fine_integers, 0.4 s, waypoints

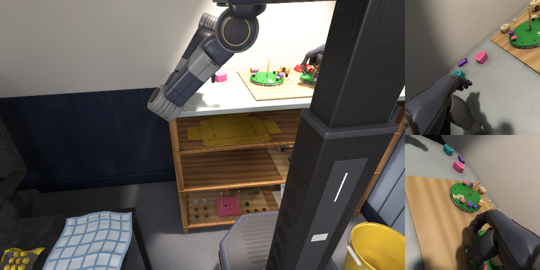R 440 -234 939, 0 1 -100, 84 55 1, 32, tips 15 23 124, 24 70 126, 6 70 125, -10 40 66, -22 39 60. L 407 233 975, 0 0 -100, -100 0 0, 96, tips 15 12 123, 21 -106 124, 4 -106 125, -13 -107 122, -28 -104 102. Base. Camera -532 367 1303, 83 -8 -55, -11 -99 -3
44005,-23378,93941,-14978,-27606,-158,3184,1519,2327,12419,2365,6995,12573,640,7026,12512,-959,3976,6633,-2160,3945,5963,40678,23345,97488,22195,-22199,-24,9600,1504,1198,12309,2111,-10566,12424,401,-10620,12530,-1255,-10690,12154,-2815,-10437,10222,0,0,0

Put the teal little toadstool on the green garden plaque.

38732,-31055,92633,-8700,-30127,-140,3147,1514,2411,12452,2370,7019,12581,636,6953,12531,-958,3967,6603,-2143,3949,5939,40667,23308,97498,22203,-22202,-7,9600,1504,1198,12309,2111,-10566,12424,401,-10620,12530,-1255,-10690,12154,-2815,-10436,10222,-1,-5,0
